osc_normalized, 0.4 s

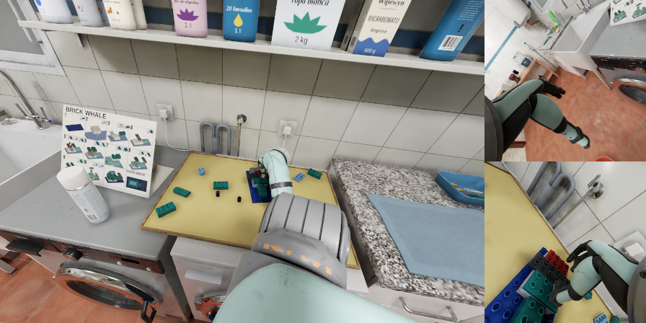R 206 -673 913, 7 -12 -99, 49 -86 14, 26, tips 13 13 91, 13 66 92, 5 37 62. L 541 148 1095, 0 0 -100, -100 0 0, 81, tips 13 10 103, 18 -89 104, 3 -90 105. Base. Head -66 36. Camera 69 -81 1431, 28 -74 -61, -91 -41 7

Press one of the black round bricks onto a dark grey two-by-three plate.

[0.001, -0.002, -0.002, 0.000, 0.000, 0.000, -1.00, 0.003, -0.133, 0.066, 0.032, 0.128, 0.061, -0.001, 0.299, 0.252, 0.000, 0.000, 0.000, 0.000, 0.000, 0.000, -1.00, 0.000, 0.000, 0.000, 0.000, 0.000, 0.000, 0.000, 0.000, 0.000, 0.000, 0.000, 0.000, 0.000, 0.000]
